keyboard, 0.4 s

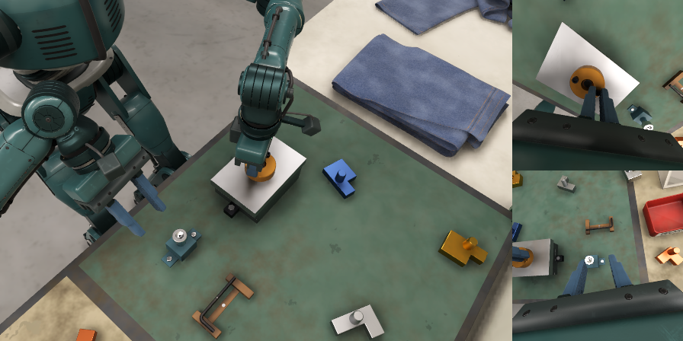R -125 593 289, 50 81 -30, -52 0 -85, 40. L 44 652 426, 0 100 -1, -28 -1 -96, 9. Base. Camera 746, 6 84 54, 100 -7 0

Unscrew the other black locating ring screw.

L> q52 j1 x9
